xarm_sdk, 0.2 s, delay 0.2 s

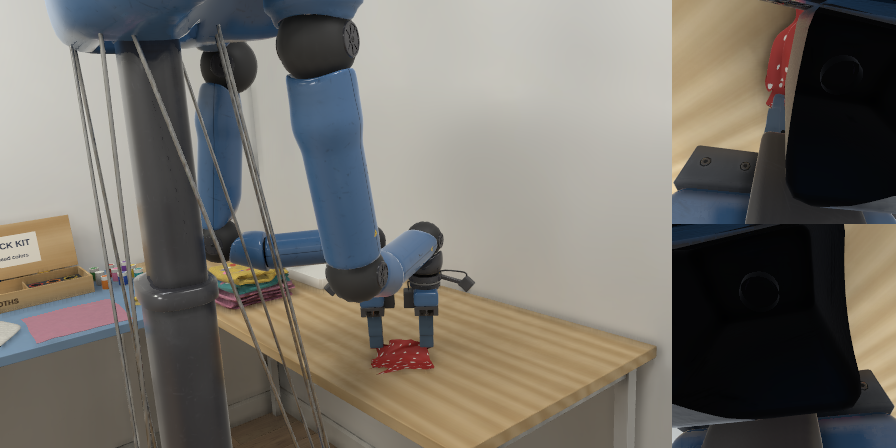R 393 19 839, -2 1 -100, 53 85 0, 2. L 304 81 838, 2 -1 -100, -54 -84 0, 2. Base. Camera -304 -1041 1368, 42 88 -20, 89 -44 -7
right.set_servo_cartesian([392.6, 19.2, 838.9, 179.8, -1.2, 147.8])
right.set_gripper_position(18)
left.set_servo_cartesian([304.3, 80.8, 838.3, -179.7, -1.2, -32.4])
left.set_gripper_position(18)
base.move(0.0, 0.0, 0.0)

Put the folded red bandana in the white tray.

right.set_servo_cartesian([395.2, 20.1, 860.4, 178.9, -2.2, 147.9])
right.set_gripper_position(0)
left.set_servo_cartesian([305.4, 82.7, 860.1, -178.5, -1.9, -32.4])
left.set_gripper_position(0)
base.move(0.0, 0.2, 0.0)
